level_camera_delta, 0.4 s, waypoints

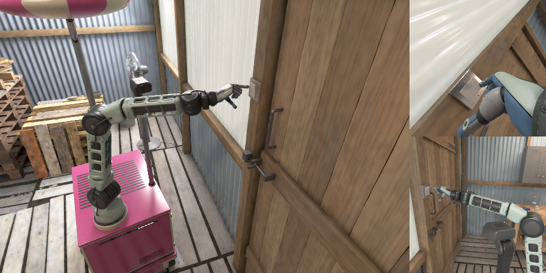R 154 384 946, 87 47 17, 46 -88 8, 61, tips 13 -11 103, 13 89 104, 5 37 62, -9 34 56, -18 32 50. Camera 1754, 0 52 85, 100 0 0

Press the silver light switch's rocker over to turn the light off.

R502500501500500500499t500500500i500500500m500500500r500500500l500500500
